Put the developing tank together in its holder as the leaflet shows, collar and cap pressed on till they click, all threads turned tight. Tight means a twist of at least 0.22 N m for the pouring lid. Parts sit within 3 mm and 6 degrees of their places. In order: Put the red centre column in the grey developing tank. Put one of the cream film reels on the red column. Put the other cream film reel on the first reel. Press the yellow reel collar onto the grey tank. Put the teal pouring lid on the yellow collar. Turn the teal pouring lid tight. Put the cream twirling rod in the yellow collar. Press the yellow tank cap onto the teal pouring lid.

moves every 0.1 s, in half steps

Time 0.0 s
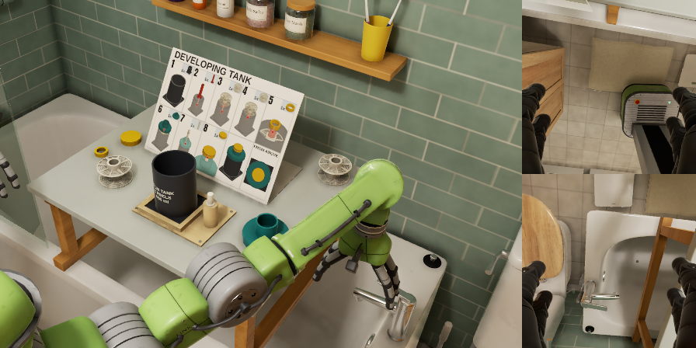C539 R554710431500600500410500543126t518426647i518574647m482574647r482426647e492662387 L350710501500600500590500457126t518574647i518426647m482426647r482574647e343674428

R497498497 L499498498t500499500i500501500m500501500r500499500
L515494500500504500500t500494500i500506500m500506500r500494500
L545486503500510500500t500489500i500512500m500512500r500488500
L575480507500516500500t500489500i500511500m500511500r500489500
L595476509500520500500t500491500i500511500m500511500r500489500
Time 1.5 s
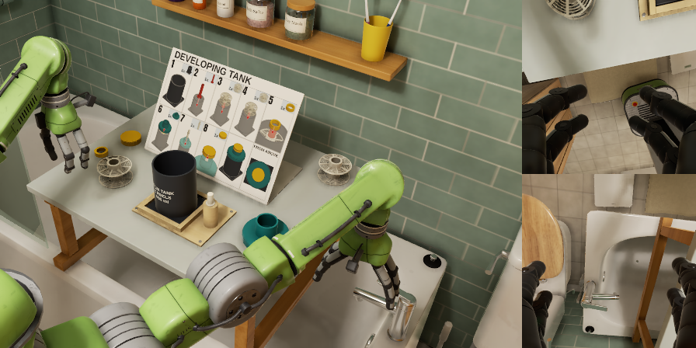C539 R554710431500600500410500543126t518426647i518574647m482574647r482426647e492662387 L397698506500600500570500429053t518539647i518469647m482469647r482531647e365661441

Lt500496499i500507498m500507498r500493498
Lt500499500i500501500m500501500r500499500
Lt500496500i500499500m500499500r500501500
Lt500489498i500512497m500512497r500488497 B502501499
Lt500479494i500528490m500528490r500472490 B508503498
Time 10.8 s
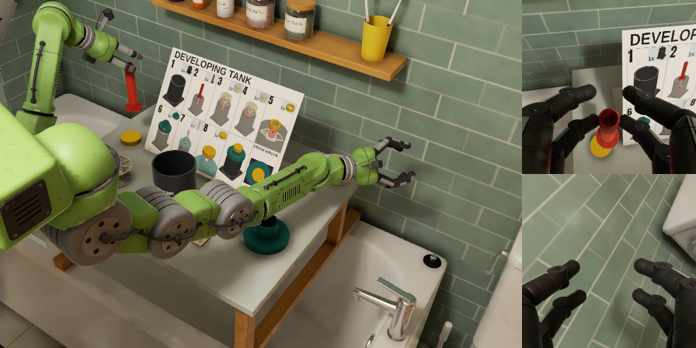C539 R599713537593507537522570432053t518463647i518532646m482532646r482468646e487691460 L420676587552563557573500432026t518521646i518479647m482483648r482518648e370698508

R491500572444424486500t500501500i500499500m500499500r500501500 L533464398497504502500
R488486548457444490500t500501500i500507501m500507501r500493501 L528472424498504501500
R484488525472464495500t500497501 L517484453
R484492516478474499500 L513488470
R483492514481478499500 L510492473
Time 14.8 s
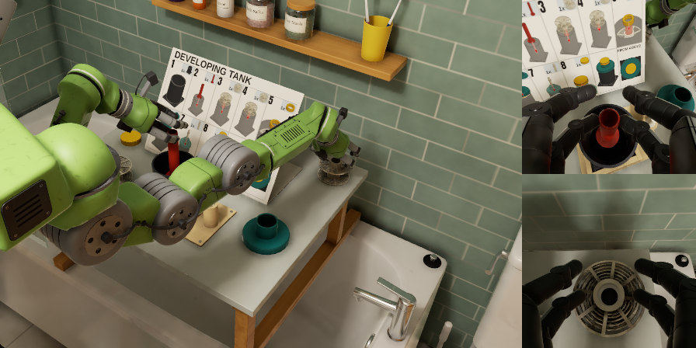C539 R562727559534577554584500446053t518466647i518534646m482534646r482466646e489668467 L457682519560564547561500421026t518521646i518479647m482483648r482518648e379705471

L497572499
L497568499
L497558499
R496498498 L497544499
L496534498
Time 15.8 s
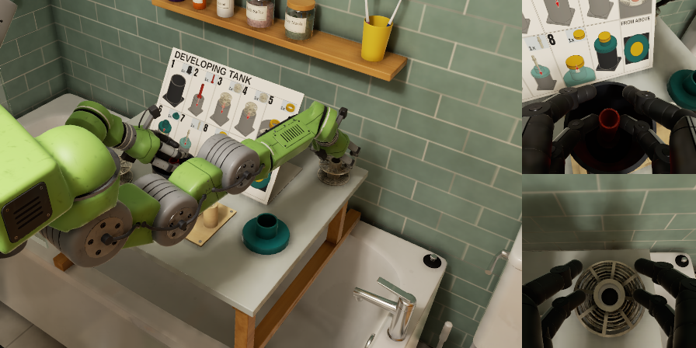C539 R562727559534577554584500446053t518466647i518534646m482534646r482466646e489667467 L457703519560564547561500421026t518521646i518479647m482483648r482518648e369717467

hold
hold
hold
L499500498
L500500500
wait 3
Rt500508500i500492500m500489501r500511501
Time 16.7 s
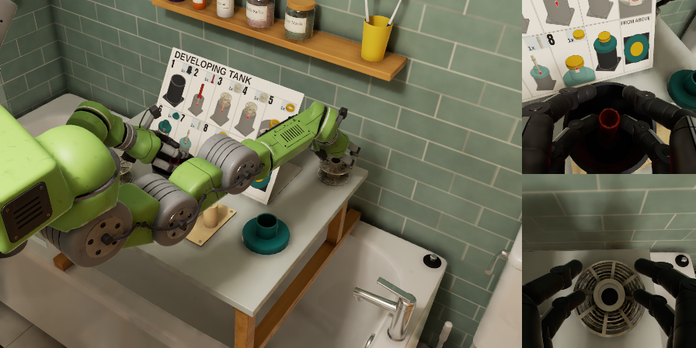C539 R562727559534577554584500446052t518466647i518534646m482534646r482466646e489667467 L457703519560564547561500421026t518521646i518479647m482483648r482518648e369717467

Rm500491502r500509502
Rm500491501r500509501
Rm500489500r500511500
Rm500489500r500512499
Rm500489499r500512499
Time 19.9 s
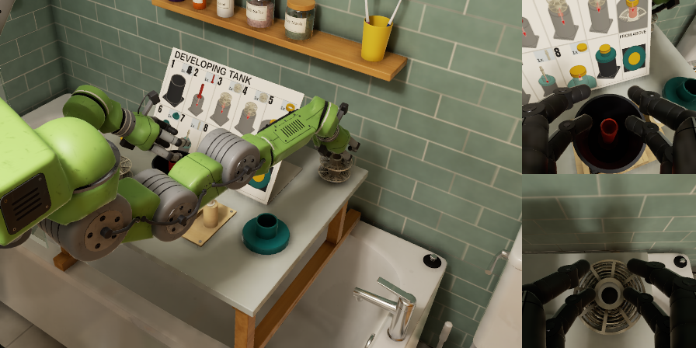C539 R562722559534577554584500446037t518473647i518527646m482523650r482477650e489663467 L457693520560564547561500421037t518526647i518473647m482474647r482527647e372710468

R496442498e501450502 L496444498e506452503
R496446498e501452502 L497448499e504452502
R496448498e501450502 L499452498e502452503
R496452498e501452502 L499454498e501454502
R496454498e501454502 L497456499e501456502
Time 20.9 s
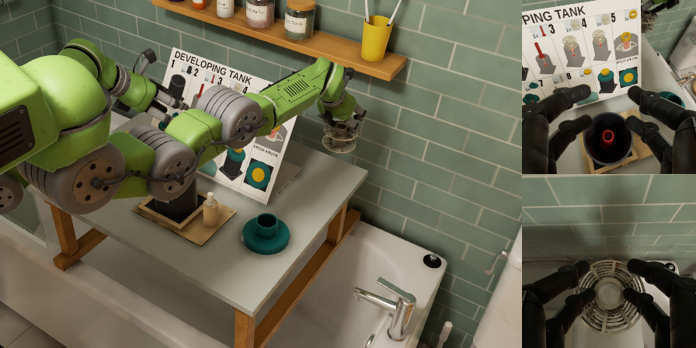C539 R562697559534577554584500446037t518473647i518527646m482523650r482477650e489639467 L457668519560564547561500421037t518526647i518473647m482474647r482527647e372686469

R495458496e501458502 L497458499e501458502
R495462496e501460502 L497464499e498462501
R496472498e501466502 L497474499e495470499
R496486498e501480502
hold
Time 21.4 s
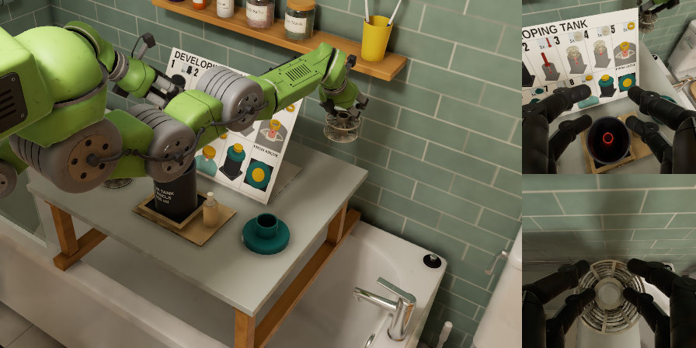C539 R562690559534577554584500446037t518473647i518527646m482523650r482477650e489631467 L457661519560564547561500421037t518526647i518473647m482474647r482527647e371677468

hold
hold
hold
R487490473500494500500e489538476 L482518505494506506500t500503500i500498500m500497500r500502500e503498501
R476484447500488500500e479574452 L466540517489512513500t500508500i500492500m500492500r500508500e484504509
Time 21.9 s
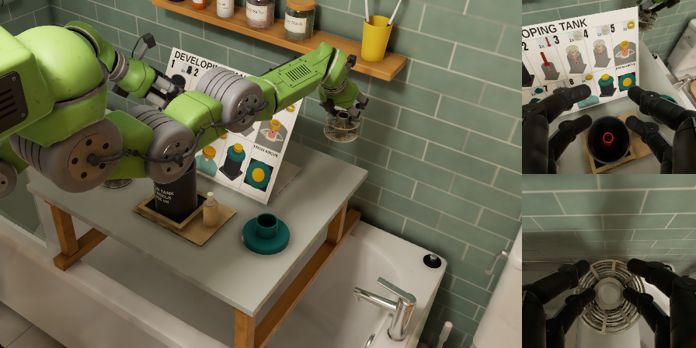C539 R562690559534577554585500447037t518473647i518527646m482523650r482477650e488633466 L457661520560565547561500421037t518526647i518473647m482473647r482527647e371678469

R462482422500484500500e469592435 L451558528486516520500e477502513
R454476411500482500500 L445570532484518525500r500505500
R443474408500480500500 L440578537484518528500
R436472412500480500500 L440578539485520530500
R425474426498482501500 L440578539485520530500
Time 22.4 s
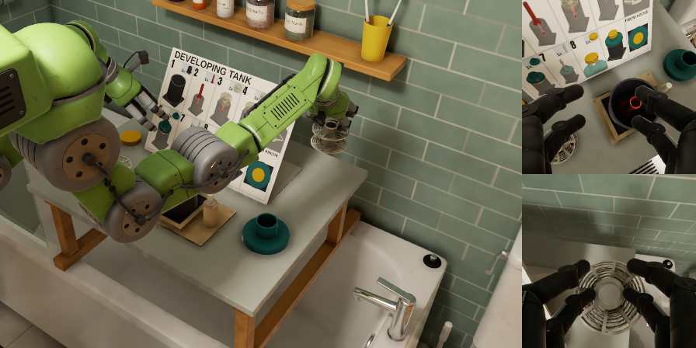C539 R551684539527576559592499460037t518474647i518527646m482523650r482477650e478652447 L444679527551581528548500412053t518534647i518466647m482466647r482534647e366677472

R416476438499484503500 L440578539485520530500
R404478458499484503500 L439578538487520530500
R396478475498484501500 L439578538490520531500
R389480492498486501500 L440578537491520533500
R389486504498488501500 L440578537491520533500
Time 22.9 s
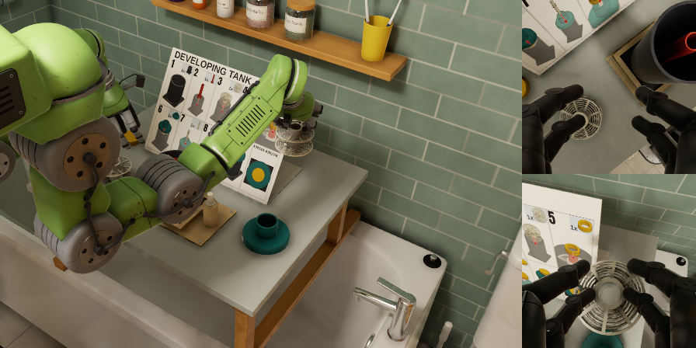C539 R525678527518576563596499473037t518474647i518527646m482523650r482477650e464658435 L426702537528596508529500404053t518534647i518465647m482466647r482534647e366676477

R390490513499488503500 L440578537491520533500
R391492519499486503500 L444576535494518534500e514512529
R390496517499486503500 L452562530496516530500
R390500513498486501500e465518490 L463548524498512524500e508504514
R389500504498484501500 L477526513501506513500
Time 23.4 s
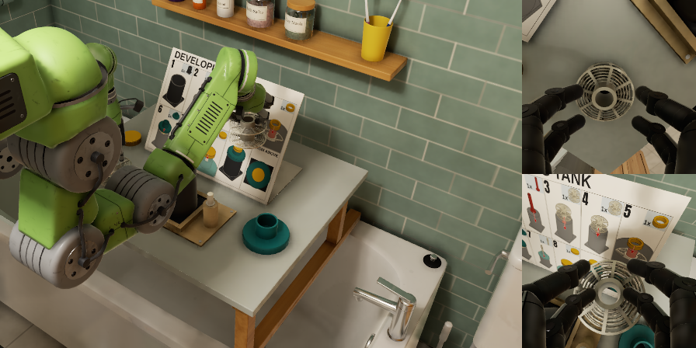C539 R499677530512576564598500483037t518474647i518527646m482523650r482477650e452662432 L414719545505600500515499401053t518534647i518465647m482466647r482534647e369677484

R389506492498482501500 L489510502501502506500
R391510482501480502500
R393518474501478502500
R399526468499478503500
R404532465498476501500
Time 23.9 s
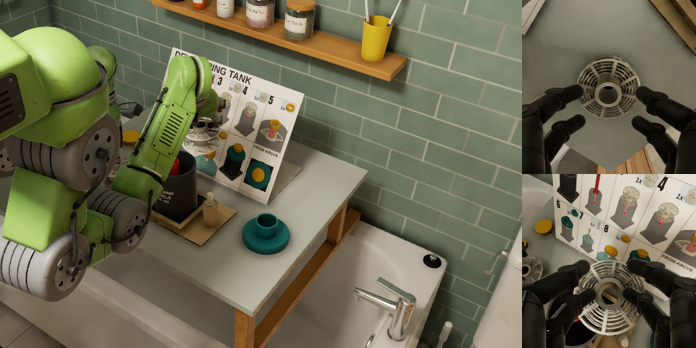C539 R472679527501576565600499499037t518474647i518527646m482523650r482477650e442666422 L411721546500600500513500401053t518534647i518465647m482466647r482534647e369677484

R418530466498478501500
R436526470501482502500
R460516479501488502500
hold
R496500498
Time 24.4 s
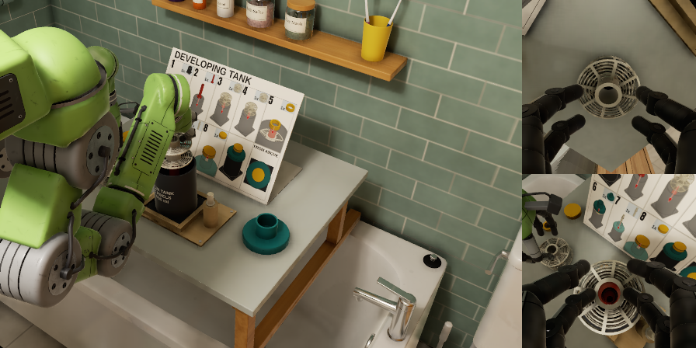C539 R455686520492576564599499513037t518474647i518527646m482523650r482477650e438669413 L411721546500600500513500401053t518534647i518465647m482466647r482534647e369677484

R500500500498500501500
Re501510506 Le500510504
hold
R498498497
L499500498t500498500i500502500m500502500r500498500
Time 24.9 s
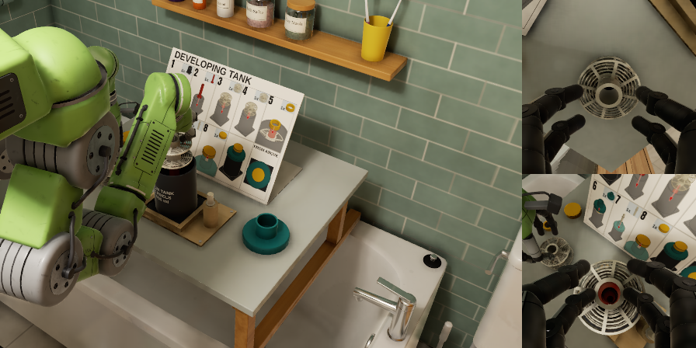C539 R455686520491577564599500513037t518474647i518527646m482523650r482477650e438669414 L412721547500600500513500401053t518534647i518465647m482466647r482534647e370678485

R499500498 L499514498t500493500i500508500m500507500r500493500
R502504499 L500532500t500488500i500513500m500512500r500488500
R502512499 L500542500t500488500i500513500m500512500r500488500
R501520497 L500540500t500488500i500513500m500512500r500488500
R499524498 L499526498t500497499i500505498m500505499r500495499
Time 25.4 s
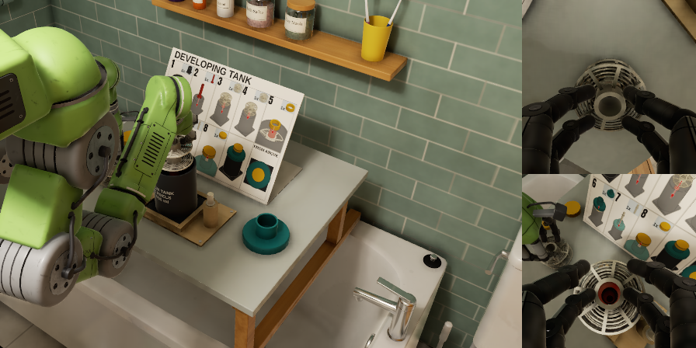C539 R456688520491577564599500513037t518474647i518527646m482523650r482477650e438670413 L412729547500600499513499401023t518519647i518480647m482479647r482521647e369681484

R498522497 L499510498t500488495i500519492m500518493r500482493
R499524498 Lt500477489i500531484m500532484r500467483
R499524498 Lt500471484i500539475m500540474r500459474
R500524500 Li500536477m500537476r500462476
R499524498 Lt499477487m500536477r500462477
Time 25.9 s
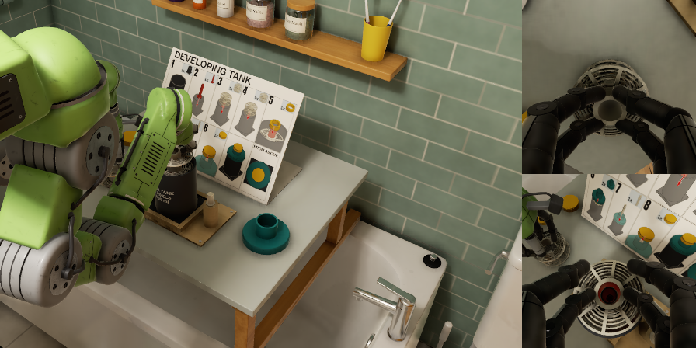C539 R456695520491577563599500514037t518474647i518527646m482523650r482477650e438672411 L412730547500600500513500401005t520510643i518489644m482487644r482515644e369682484

R499526498 Lt498479488i500534478m500535478r500463478
R499528498 Lt498480489i500533479m500534479r500464479
R499532498 Lt498481489i500532480m500533480r500465480
R499532498 Lt498482490i500531481m500532481r500466481
R499524498 Li500531482
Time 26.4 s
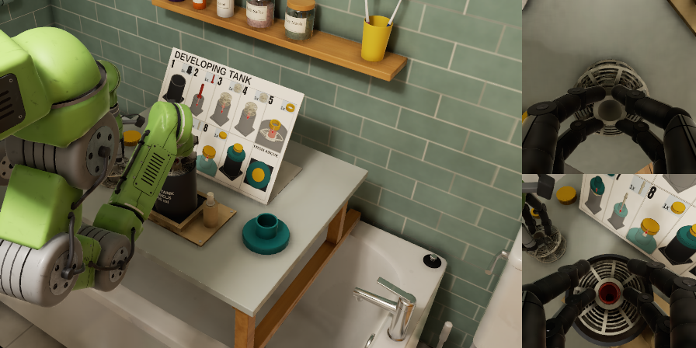C539 R456702520491577564599500513037t518474647i518527646m482523650r482477650e437674410 L412730547500600500513500401004t520509643i518489644m482487644r482515644e369682484

Lt498483491m500531482r500467482
Li500530483
hold
Lt498483491i500529483m500530483r500468483
Lt498484491i500528484m500529484r500469483
Lr500469484
R503500501 Lt498484492i500527485m500528484
Lr500470484
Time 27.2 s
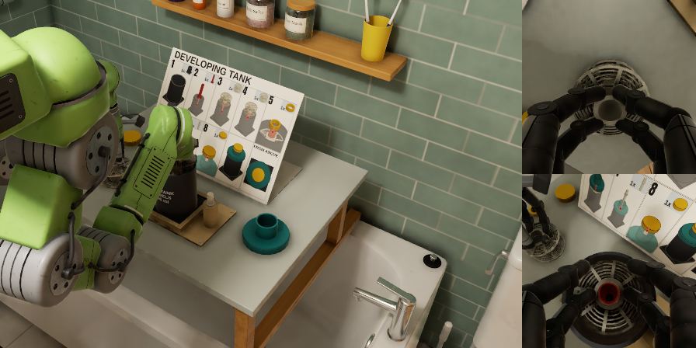C539 R456704520491577564599500513037t518474647i518527646m482523650r482477650e437675410 L412730547500600500513500401005t520510643i518489644m482487644r482515644e369682484

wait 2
Rm500492498r500508498 Lt498485492i500526486m500527486r500471485
Rm500499500r500501500 Lt498486492m500526486r500472486
Rt500499500i500501500m500501500r500499500 Li500525486
Rt500498500i500502500m500501500r500499500
Rt500497500i500503500m500502499r500498499
Rt500497500i500504500m500503499r500498499
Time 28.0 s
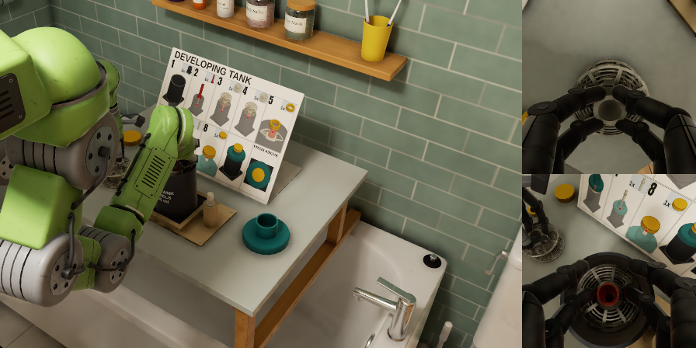C539 R456704521491577564599500513041t518472647i518528646m482525650r482475650e437675410 L412730547500600500513500401005t520510643i518489644m482487644r482515644e369682484

Rt500495500i500506500m500506498r500494498 Lt498485492i500526485m500527485r500471485
Rt500497500i500503500m500507498r500493498
Rt500501500i500501500m500504498r500496498
Ri500498500m500501498r500499498
R499494498i500497500m500499499r500501499
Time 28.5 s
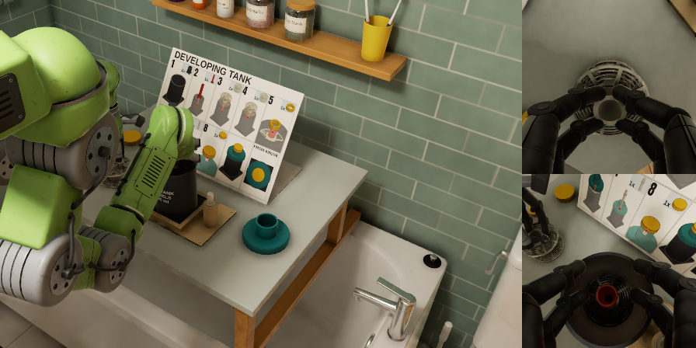C539 R456704521491577564599500513046t518469647i518532646m482531647r482469647e437675410 L412730547500600500513500401005t520510643i518489644m482487644r482515644e369682484

R499482498
R499472498m500499500r500501500
R499470498
R499474498
R499486498
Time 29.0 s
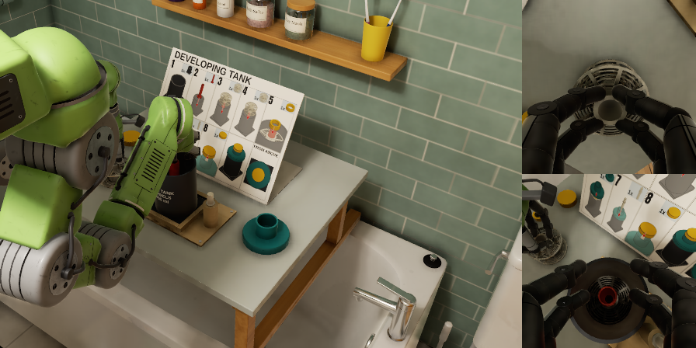C539 R456698520491577564599500513044t518470647i518530646m482530647r482470647e438673411 L412730547500600500513500401005t520510643i518489644m482487644r482515644e369682484

hold
hold
R508492493492484498500t500496500i500504500m500504500r500496500e509498525 L502478496
R519486489484466496500t500491500i500510500m500510500r500490500 L506454494499502498500
R538482485477448492500t500486500i500515500m500515500r500485500 L519426489501506497500
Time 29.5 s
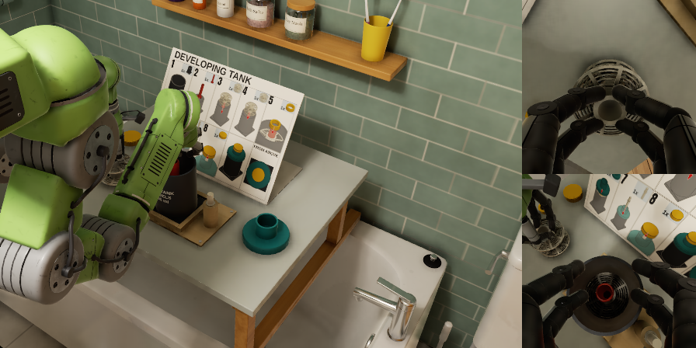C539 R457697519486580558597499524051t518466647i518533647m482533647r482467647e440672415 L412726547500600500513500401005t520510643i518489644m482487644r482515644e370680484

R553488484473436490500t500489500 L531414482500508500500
R568492482477430488500 L543404478500510500500
R578502483480428486500i500503500 L546404476498512501500
R583514480484428484500 L550404471498512501500
R582524478486428483500m500501500r500499500 L554406469500512500500
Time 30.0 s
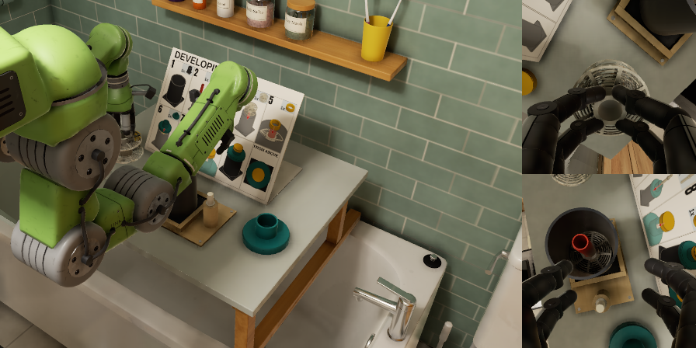C539 R472697515470590530570499572074t518455647i518545647m482545647r482455647e454661435 L421705542500600500504500400005t520510643i518489644m482487644r482515644e375666486

R577534474487428482500 L557414463500514500500
R574540472491428480500 L563424457500516500500
R570544469494428478500e530502529 L571444447498518501500
R569546463498428476500e522512518 L578466439497518499500e538450490
R565546460499430475500e512530505 L579492434499518498500e538472485
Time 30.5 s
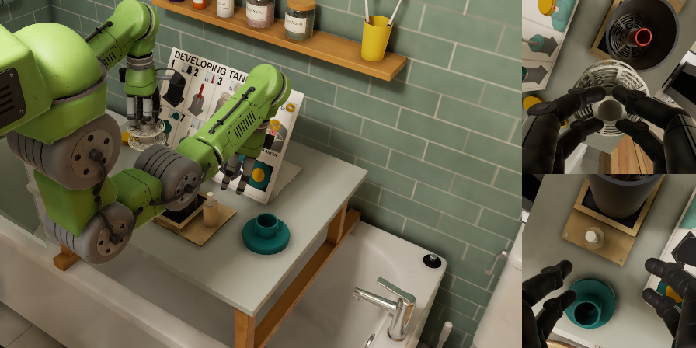C539 R495708507476597502505499600074t518455647i518545647m482545647r482455647e464659444 L441687530500600500489500401005t520510643i518489644m482487644r482515644e384650484

R563546457503430473500e504524500 L577508433502516499500e540500486
R558546457506430474500e497514490 L562520444500514500500e535512489
R555540459508432474500e494506485 L546518460499510498500e526504492
R544536463509444479500 L522514478e511502496
R531526473509458483500 L505504493
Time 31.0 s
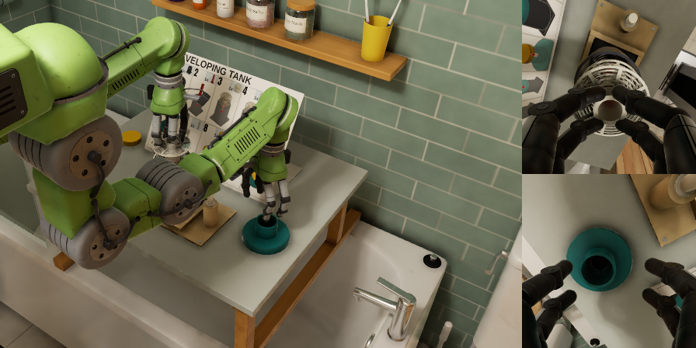C539 R510718498494600497451500587074t518455647i518545647m482545647r482455647e463664439 L455690518499600500479500402005t520510643i518489644m482487644r482515644e391650481

R514514485506478490500
Re505552504
hold
R496500500500500500500
R497500499
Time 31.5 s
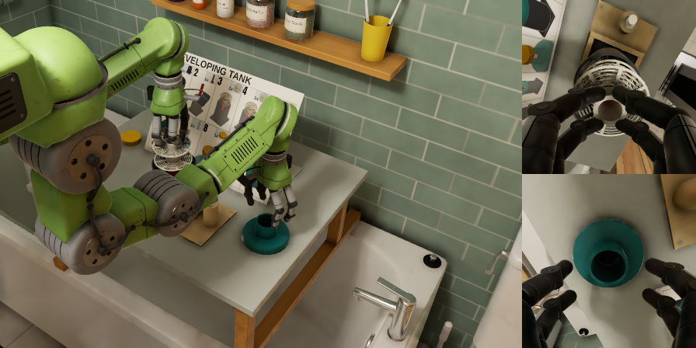C539 R513721495500600500439500579074t518455647i518545647m482545647r482455647e462668437 L456690518500600500479500402005t520510643i518489644m482487644r482515644e391650481

hold
hold
L498500501
L500506504
L500514504
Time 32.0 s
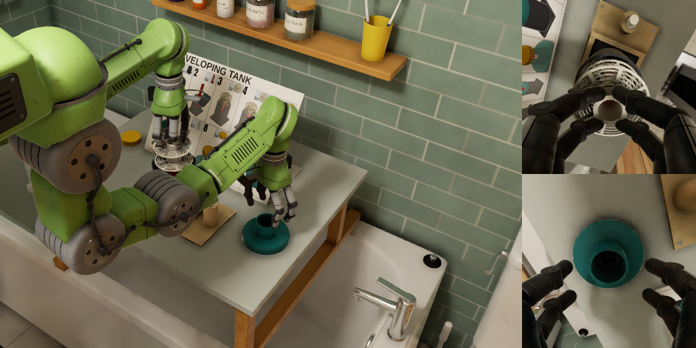C539 R513721495500600500439500579074t518455647i518545647m482545647r482455647e463668437 L456692518500600500479500402005t520510643i518489644m482487644r482515644e391650482

L498520501
L496524498
L496524498e497510499
L499524498e498508501
L497524499e497510499
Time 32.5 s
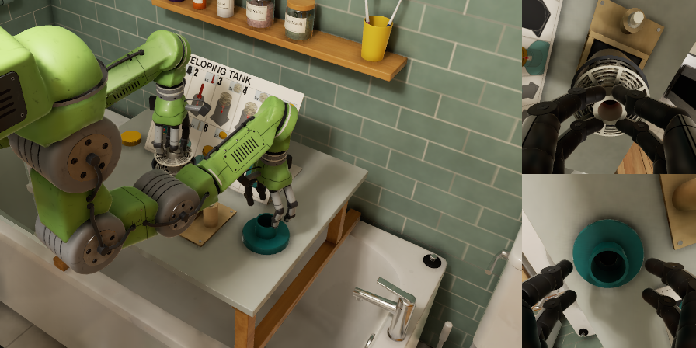C539 R513721495500600500439500579074t518455647i518545647m482545647r482455647e463667437 L456698518500600500479500402005t520510643i518489644m482487644r482515644e391653481

L497524499
L497524499502500499500
L497528499
L497532499
L497534499
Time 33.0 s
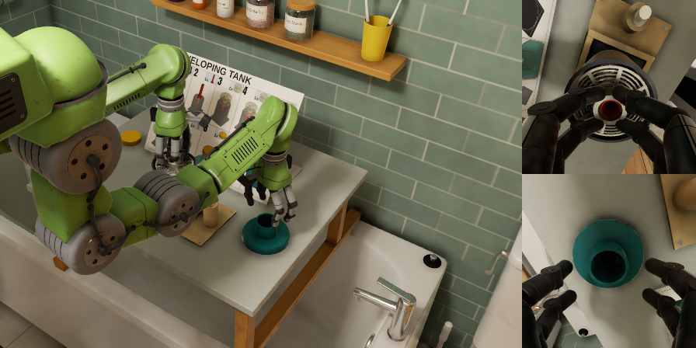C539 R513721495500600500439500579074t518455647i518545647m482545647r482455647e463668437 L456706518500600500479500402005t520510643i518489644m482487644r482515644e390657481

R497498499 L497534499
L496522498
hold
hold
hold
Lt499488494i500523488m500524488r500474488
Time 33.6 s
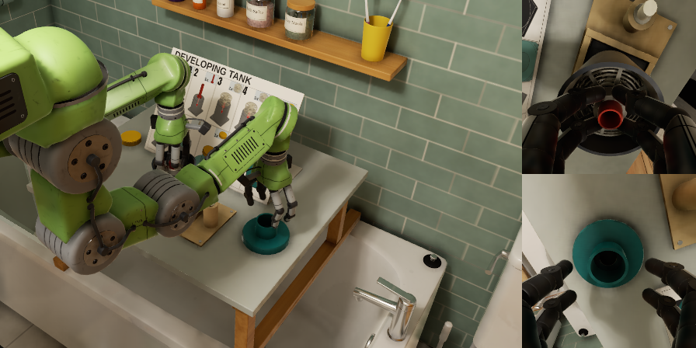C539 R513721495500600500439500579074t518455647i518545647m482545647r482455647e463668437 L456710518500600500479500402005t520510643i518489644m482487644r482515644e389660480

Lt499497498i500510496m500511495r500487495
Lt499508502i500495501m500496501r500502501
Lt499512503i500489503m500491502r500507502
Lt499512503i500488503m500490502r500507502
Lt498508502i500490502m500492502r500506501
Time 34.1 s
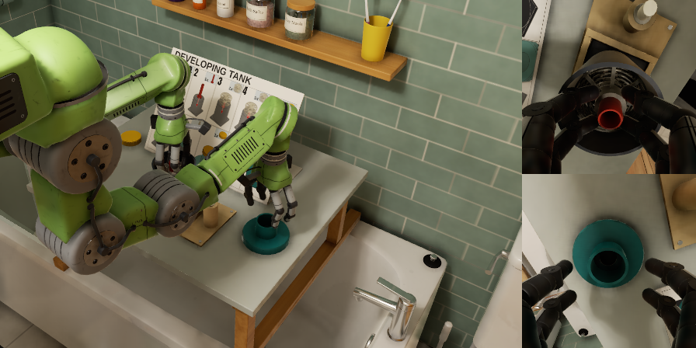C539 R513721495500600500439500579074t518455647i518545647m482545647r482455647e463668437 L456710518500600500479500402024t519521646i518481646m482480646r482520646e389660480

Lt499502501i500494501m500497501r500502501
Lt500499500
L498488501r500503500
L498470501i500495501r500504500
L498458501i500495501m500499500r500503500
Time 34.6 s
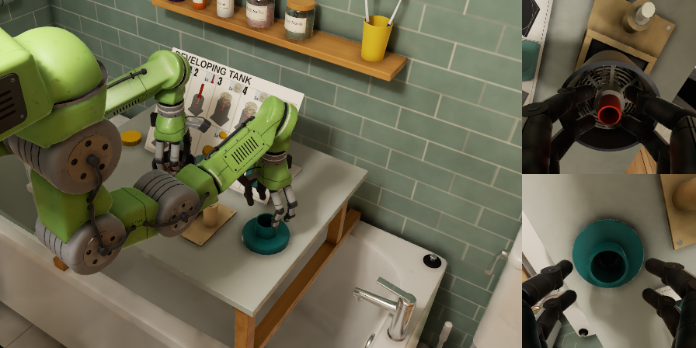C539 R513721495500600500439500579074t518455647i518545647m482545647r482455647e463668437 L456707518500600500479500402030t519523647i518476647m482478647r482522647e390658481

L497454499i500500499m500500499r500501500
L496464498i500502500r500499500
Li500503500
L497496499i500502500
Lm500500501
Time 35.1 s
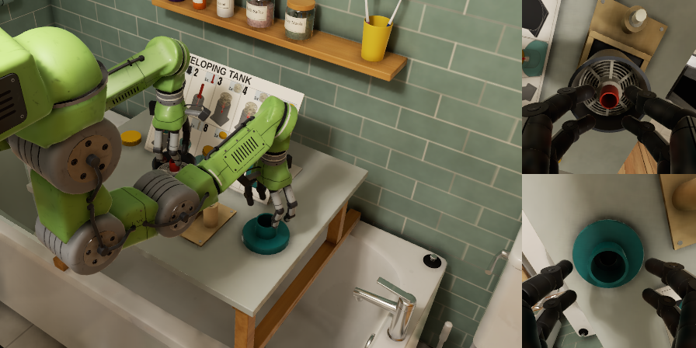C539 R513721495500600500439499579074t518455647i518545647m482545647r482455647e463668437 L456700518500600500479500402029t519523647i518477647m482478646r482523647e390655481

hold
L486492504t500505500i500495500m500495501r500505500
L463478512t500511500i500489500m500489500r500511500
L437474527500498500500t500512500i500487500m500488500r500512500
L417484545498496501500r500509500e460500507
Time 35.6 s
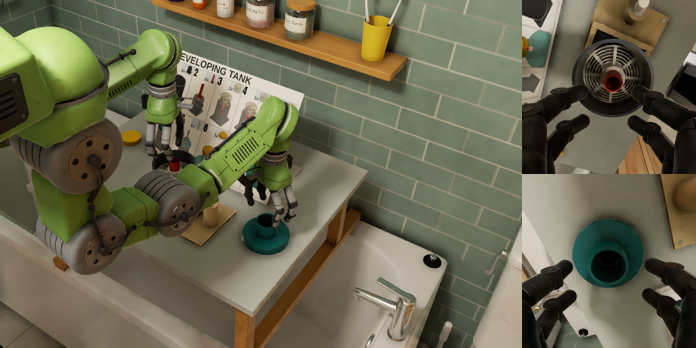C539 R513721495500600500439499579074t518455647i518545647m482545647r482455647e463668437 L452698520501600501479501402044t519531647i518471647m482471647r482529647e386653481

L412500560499494503500e464510514
L417518568500494504500
L425532571500492504500
L430542570500490504500
L430548568502488503500
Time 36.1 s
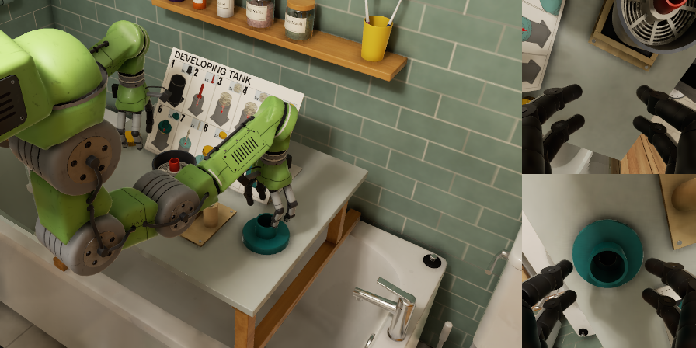C539 R513721495500600500439500579074t518455647i518545647m482545647r482455647e463668437 L430702538498600499486499401056t519536647i518464647m482465647r482536647e378658485

L432550567501488502500
L433552564501486502500
L434554566502486499500
L436556565503486498500
L436556565503484498500
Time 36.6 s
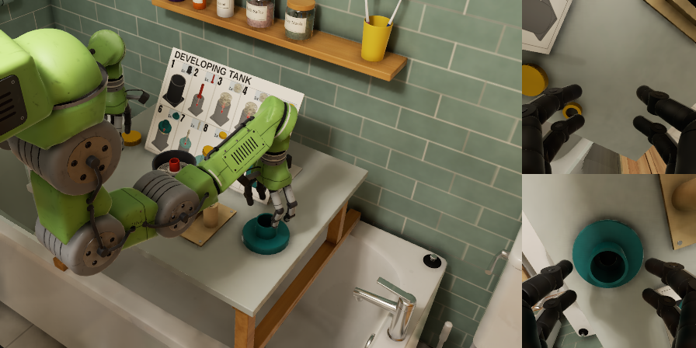C539 R513721495500600500439500579074t518455647i518545647m482545647r482455647e463668437 L412717556498600499498499400056t519536647i518464647m482465647r482536647e373665491

L435558563502484499500
L436558562501484497500
L442552556502484496500
L453542547503486498500
L470526531
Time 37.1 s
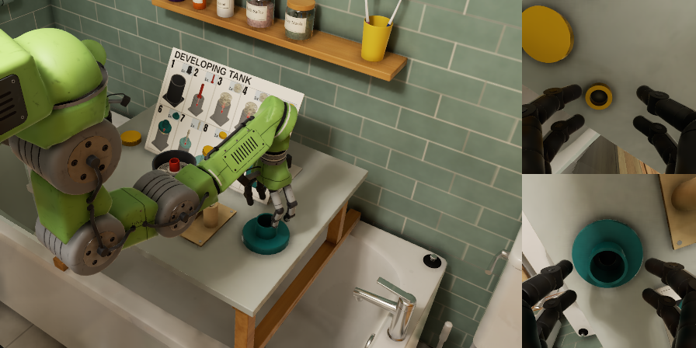C539 R513721495500600500439500579074t518455647i518545647m482545647r482455647e463668437 L398730570500600498511498401056t519536647i518464647m482465647r482536647e369669500

L486510512
L497502499502498499500
hold
L501498497
L502508499t500494500i500506500m500506500r500494500
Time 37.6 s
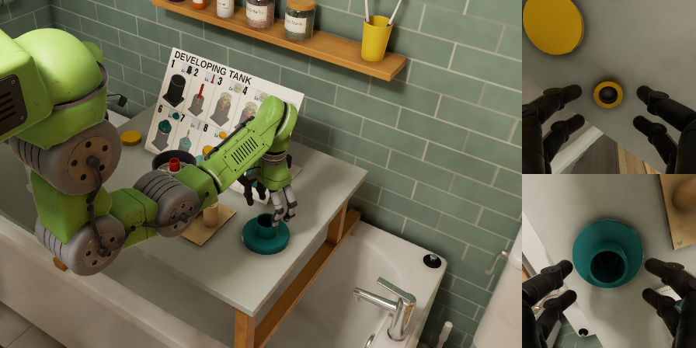C539 R513721495500600500439500579074t518455647i518545647m482545647r482455647e463668437 L396732573500600499513499401056t519536647i518464647m482465647r482536647e368669501

L502526499t500488500i500511500m500512500r500489500
L502538499503500501500t500487500i500512500m500513500r500488500
L502538499t500487500i500513500m500513500r500487500
L502528499t500494500i500511500m500506500r500489500
Lt500494500i500506500m500506500r500494500
